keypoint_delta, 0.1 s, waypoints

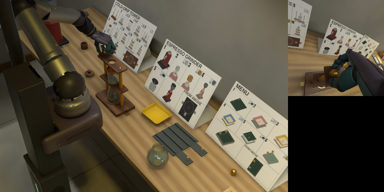R -199 1088 1594, 0 100 0, 100 0 5, 31, tips 15 24 124, 24 70 125, 6 70 125, -10 41 65, -21 39 59. Base. Camera 1377, 0 65 76, 100 0 0

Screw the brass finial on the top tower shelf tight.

R498500501521501456482501543t500500500i500500500m500501500r500499501l500500501 B500499500
